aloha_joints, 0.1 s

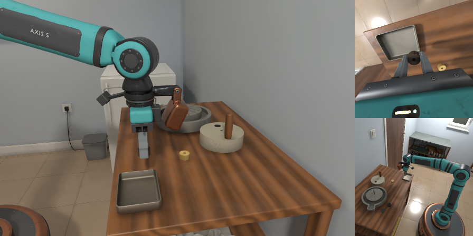R joints 27 5 100 0 74 -16, 637 -290 898, 0 0 -100, 19 98 0, 31. Camera 537 -803 1185, 32 87 -37, 94 -35 -1
[0.468, 0.096, 1.746, 0.004, 1.297, -0.281, 0.28]

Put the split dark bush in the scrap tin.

[0.534, 0.097, 1.794, -0.004, 1.248, -0.346, 0.00]
